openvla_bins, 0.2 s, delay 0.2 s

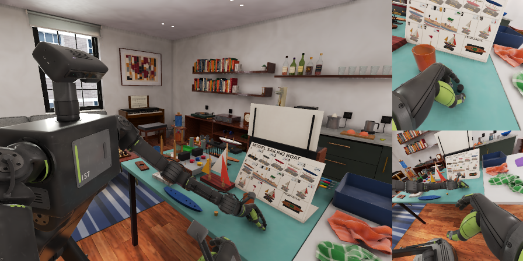R 15 294 450, -51 44 74, 77 -14 62, 68, tips 15 5 125, 24 88 126, 6 88 126, -10 40 66, -22 39 59. L 302 421 861, 64 77 -7, -36 21 -91, 18, tips 15 -23 124, 16 -70 125, 6 -44 74, -10 -40 66, -21 -39 60. Base. Camera 1404, 3 -97 -24

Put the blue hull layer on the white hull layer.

128 128 128 128 128 128 182 128 128 128 128 128 128 128 128 128 128 128 128 128 128 128 128 128 128 128 128 128 35 128 128 128 128 128 128 128 128 128 128 128 128 128 128 128 128 128 128
